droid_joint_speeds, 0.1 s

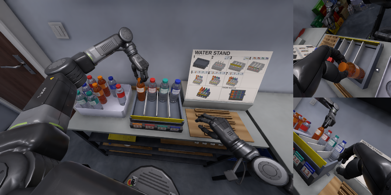R joints 54 76 -88 135 -55 -23 117, 387 -132 151, 52 48 -71, 52 48 71, 16, tips 15 31 124, 24 62 126, 6 62 126, -10 40 66, -21 39 60. L joints 92 38 -77 61 121 -98 -84, 527 220 225, 0 0 -100, 38 92 0, 22, tips 15 -28 124, 24 -64 126, 5 -65 125, -10 -43 56, -22 -42 51. Torso joints 277. Base. Head 19 45. Camera 95 26 586, 63 23 -74, 32 -95 -2

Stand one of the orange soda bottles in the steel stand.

[0.01, -0.01, 0.00, -0.01, 0.01, 0.00, -0.01, 0.84, 0.000, 0.000, 0.000, 0.000, 0.000, 0.000, 0.000, 0.000, 0.000, 0.000, 0.000, 0.000, 0.000, 0.000, 0.000, 0.00, -0.03, 0.00, -0.09, -0.01, -0.03, -0.05, 0.91, 0.000, 0.091, 0.020, 0.011, -0.050, 0.010, 0.000, -0.051, 0.012, 0.000, 0.000, 0.000, 0.000, 0.000, 0.000, 0.000, 0.000, 0.000, 0.00, 0.00, 0.00]
